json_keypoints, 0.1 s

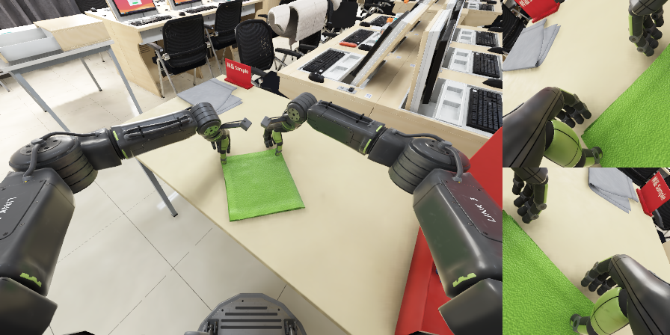R 628 -80 30, -12 -2 -99, 89 45 -12, 44, tips 15 17 124, 21 76 125, 4 76 125, -13 77 122, -27 78 110. L 592 93 30, -13 -3 -99, -99 2 13, 44, tips 15 -17 125, 21 -76 125, 4 -76 125, -13 -77 121, -28 -78 110. Base. Head 0 49. Camera 102 0 522, 66 0 -75, 0 -100 0
{"right": {"points": [642.4, -77.6, 149.5, 599.5, -94.1, 34.2, 655.9, -65.4, 26.7], "thumb": [15.0, 17.1, 124.4], "index": [21.1, 75.6, 125.4], "middle": [4.0, 76.1, 125.1], "ring": [-12.7, 76.5, 121.6], "little": [-27.3, 78.5, 109.6]}, "left": {"points": [607.6, 96.7, 148.5, 560.1, 93.4, 33.8, 623.7, 91.9, 25.5], "thumb": [14.6, -17.2, 124.7], "index": [20.9, -76.4, 125.3], "middle": [3.6, -76.2, 125.4], "ring": [-12.8, -76.5, 121.5], "little": [-28.0, -78.3, 109.5]}, "base": [0.0, 0.0, 0.000], "head": [0.001, 0.849]}

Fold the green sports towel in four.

{"right": {"points": [644.1, -79.3, 142.0, 599.3, -94.0, 27.0, 656.1, -64.8, 19.2], "thumb": [15.2, 17.3, 124.4], "index": [21.0, 76.4, 125.4], "middle": [4.0, 76.5, 125.1], "ring": [-12.7, 76.4, 121.6], "little": [-27.2, 79.1, 109.6]}, "left": {"points": [608.8, 98.4, 141.2, 561.1, 93.1, 26.6, 624.9, 91.6, 18.1], "thumb": [14.7, -17.4, 124.7], "index": [20.9, -76.5, 125.3], "middle": [3.6, -76.7, 125.4], "ring": [-12.8, -77.1, 121.5], "little": [-27.9, -78.7, 109.5]}, "base": [0.1, -0.1, 0.000], "head": [0.001, 0.847]}
